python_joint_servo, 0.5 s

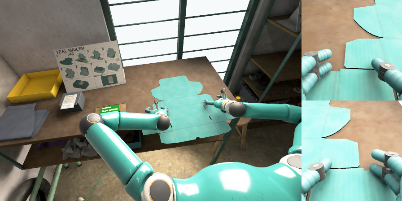R joints 88 72 -55 130 -152 79 -11, 603 -174 842, 83 5 -55, 6 -100 0, 59, tips 0 -40 146, 12 37 147, -12 35 146. L joints 128 74 -103 134 -149 77 18, 585 180 842, 83 5 -56, 5 -100 -1, 60, tips 0 39 145, 12 -38 146, -12 -39 147. Torso joints 309. Base. Camera -26 225 1562, 69 -2 -72, -11 -99 -7
right.servo_j([1.541, 1.256, -0.964, 2.276, -2.653, 1.371, -0.192])
right.gripper.move(0.059)
right.move_thumb(0.000, -0.040, 0.146)
right.move_index(0.012, 0.037, 0.147)
right.move_middle(-0.012, 0.035, 0.146)
left.servo_j([2.237, 1.288, -1.796, 2.332, -2.608, 1.344, 0.306])
left.gripper.move(0.060)
left.move_thumb(0.000, 0.039, 0.145)
left.move_index(0.012, -0.038, 0.146)
left.move_middle(-0.012, -0.039, 0.147)
torso.move(0.309)
base.move(0.000, 0.000, 0.000)

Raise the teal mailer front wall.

right.servo_j([1.639, 1.258, -0.915, 2.205, -2.420, 1.404, -0.276])
right.gripper.move(0.062)
right.move_thumb(0.000, -0.039, 0.146)
right.move_index(0.012, 0.038, 0.147)
right.move_middle(-0.012, 0.040, 0.147)
left.servo_j([2.320, 1.333, -1.746, 2.271, -2.371, 1.269, 0.173])
left.move_middle(-0.012, -0.037, 0.147)
